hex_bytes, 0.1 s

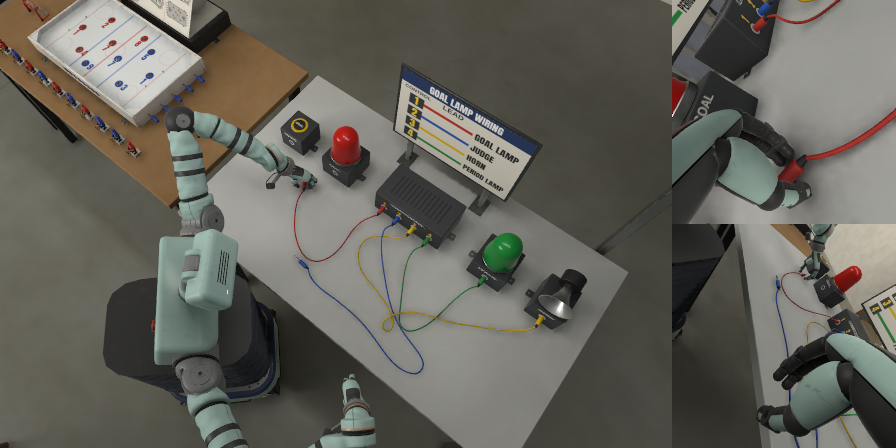R 3 1384 126, 4 100 1, -10 -1 99, 28, tips 13 19 104, 18 60 105, 4 60 106. L -153 1513 824, -3 100 5, -100 -3 3, 28, tips 13 -19 105, 17 -59 105, 3 -60 106. Base. Camera 1526, -2 91 41, 100 3 0

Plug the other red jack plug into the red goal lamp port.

800800800800800800A60800800800800800800800800800800800800800800800C218017C78008018357FF80083A800800800800
